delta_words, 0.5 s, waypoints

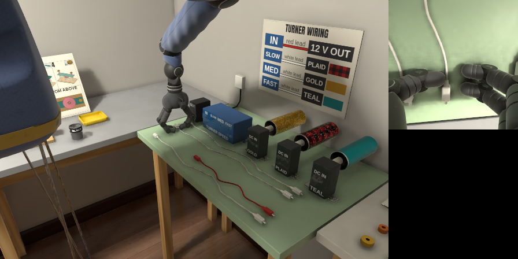R -88 585 1167, 0 100 1, -92 0 -40, 22, tips 0 -23 158, 15 21 159, -15 22 160. Base. Camera 586, -1 45 89, 100 2 0

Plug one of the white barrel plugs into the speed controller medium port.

R right 1 down 1 away 11 tipnear 1 ccw 6 open 3t500499501i500502502m500500500 B500500500
